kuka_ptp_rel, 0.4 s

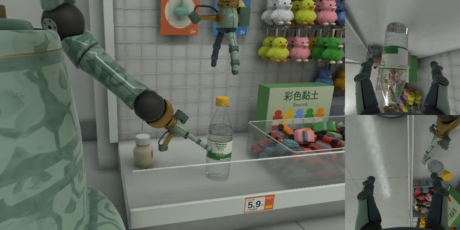R joints 75 11 -77 91 53 -94 -16, 422 43 315, 0 0 -100, 0 100 0, 83, tips 0 -50 96, 0 49 97. L joints 22 17 -36 64 -53 -36 9, 429 196 104, 72 24 -65, -33 94 -1, 83, tips 0 50 96, 0 -49 96. Torso joints 9. Camera 210 -453 382, 22 93 -29, 97 -23 2

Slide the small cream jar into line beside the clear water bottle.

R: PTP_REL {A1 0.01, A2 -0.02, A3 0.01, A4 -0.09, A5 0.02, A6 0.03, A7 -0.06}
L: PTP_REL {A1 -15.92, A2 6.07, A3 4.29, A4 17.52, A5 5.71, A6 -8.53, A7 0.35}
